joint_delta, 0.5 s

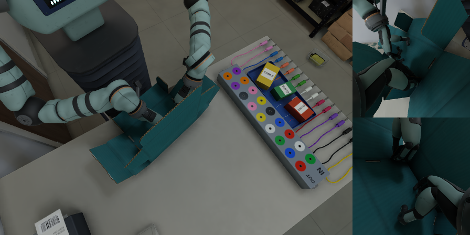R joints 27 19 -47 103 34 -87 63, 421 -22 11, 0 0 -100, 93 37 0, 33, tips 17 9 91, 12 73 94, 5 36 63. L joints 30 33 -38 98 79 -75 -30, 444 97 24, 26 6 -96, -3 100 5, 0, tips 13 -34 104, 17 -44 104, 2 -43 105. Torso joints 344. Base. Camera 638 -114 697, -26 22 -94, 66 75 0

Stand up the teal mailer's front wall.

R385421412619258414678486t496501499i501495497m500500500 L500499499495501500498500t505479491i499510495m501507497 B500500500
